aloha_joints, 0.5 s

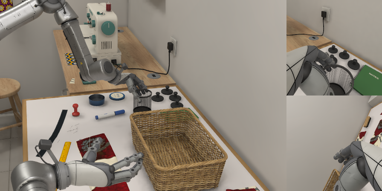R joints -12 52 33 125 -115 36 -80, 525 -404 264, 70 71 5, 71 -69 -16, 104, tips 9 -10 133, 25 112 135, 7 113 135, -11 113 131. L joints 113 44 -144 107 34 -50 -162, 774 208 96, 57 -32 -76, -48 -88 0, 73, tips 11 -6 134, 25 -94 135, 6 -96 135, -11 -92 131. Torso joints 578. Camera 342 -1185 820, 27 85 -45, 96 -28 4
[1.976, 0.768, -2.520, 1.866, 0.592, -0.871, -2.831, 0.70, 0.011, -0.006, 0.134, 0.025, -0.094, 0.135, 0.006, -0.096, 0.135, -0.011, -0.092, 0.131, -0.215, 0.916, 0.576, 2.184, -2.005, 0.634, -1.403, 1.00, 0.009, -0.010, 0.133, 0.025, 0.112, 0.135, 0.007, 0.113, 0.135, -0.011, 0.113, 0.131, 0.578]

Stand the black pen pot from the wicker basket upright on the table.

[1.941, 0.776, -2.495, 1.857, 0.575, -0.889, -2.838, 0.73, 0.011, -0.005, 0.134, 0.025, -0.096, 0.135, 0.006, -0.099, 0.135, -0.011, -0.095, 0.131, -0.215, 0.915, 0.576, 2.184, -2.005, 0.634, -1.403, 1.00, 0.009, -0.010, 0.133, 0.025, 0.112, 0.135, 0.007, 0.113, 0.135, -0.011, 0.113, 0.131, 0.578]
